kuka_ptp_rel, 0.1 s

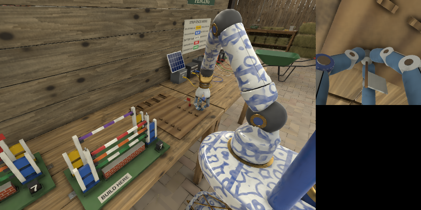R joints 9 35 -31 115 30 37 -61, 404 -237 880, 1 0 -100, 100 2 1, 11, tips 0 -14 147, 9 6 146, -13 8 147. Torso joints 553. Base. Camera 37 543 1407, 59 -61 -53, -72 -69 0

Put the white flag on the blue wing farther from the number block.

GRIP(0.0)
SET_middle({middle_x -0.9, middle_y -0.9, middle_z 0.1})
